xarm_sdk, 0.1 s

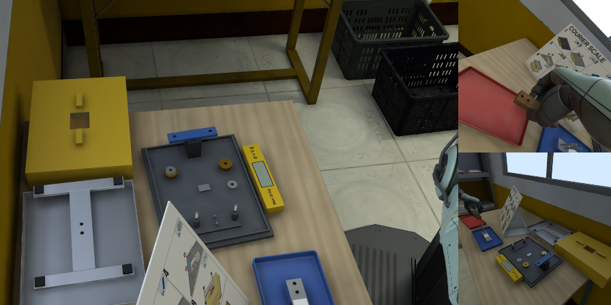R 249 644 105, 0 -1 -100, 88 47 0, 24, tips 19 35 148, 31 78 150, 8 78 150, -13 52 68. Base. Camera 444 925 951, 8 -67 -74, -98 -20 8
arm.set_servo_cartesian([249.1, 644.3, 105.3, -179.8, 0.3, 118.0])
arm.set_gripper_position(174)
arm.move_thumb(19.3, 35.1, 148.1)
arm.move_index(30.6, 77.7, 149.8)
arm.move_middle(7.5, 77.8, 149.6)
arm.move_ring(-13.4, 52.0, 67.6)
base.move(0.0, 0.0, 0.0)

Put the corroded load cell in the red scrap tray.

arm.set_servo_cartesian([221.1, 681.7, 89.7, -179.8, -0.1, 118.2])
arm.set_gripper_position(68)
arm.move_thumb(23.4, 69.2, 134.8)
arm.move_index(28.4, 59.2, 143.9)
arm.move_middle(6.9, 61.3, 142.8)
arm.move_ring(-13.4, 52.1, 67.6)
